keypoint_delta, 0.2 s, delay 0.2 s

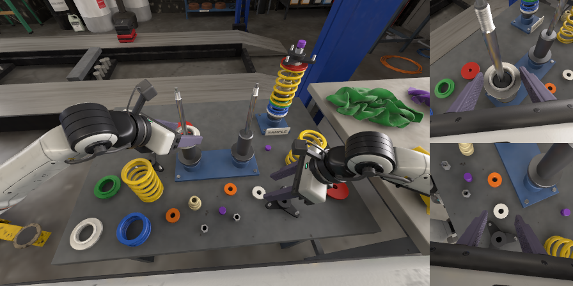R 169 480 211, -35 92 18, 45 0 90, 61. L -84 374 327, 39 71 58, 83 0 -56, 80. Base. Head -3 52. Camera 1282, 0 79 61, 100 0 0

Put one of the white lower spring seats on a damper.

R500500500500500500500500500 L499540500494501505507501496 B500500500
